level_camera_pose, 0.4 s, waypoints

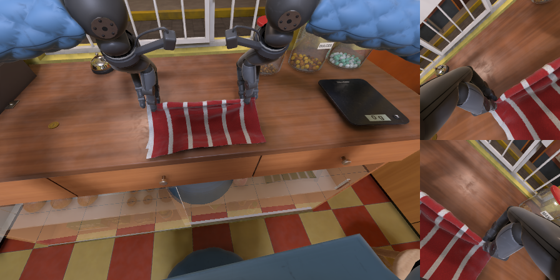R 94 279 373, 3 98 -20, -15 21 97, 0, tips 16 33 123, 23 47 124, 6 47 125, -13 47 121. L -144 279 344, 3 98 -21, 15 -21 -97, 0, tips 15 -36 125, 24 -49 124, 6 -48 125, -13 -48 121. Camera 1266, 0 78 62, 100 0 0
R524570343503598480485521597000t500500500i500500500m500500500r500500500 L464570336503598479515479403000t500500500i500500500m500500500r500500500

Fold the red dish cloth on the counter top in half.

R522578356505594466486534593000t505532486i499482491m500491495r499500500 L462578349505594467514467407000t507462481i498520490m500510494
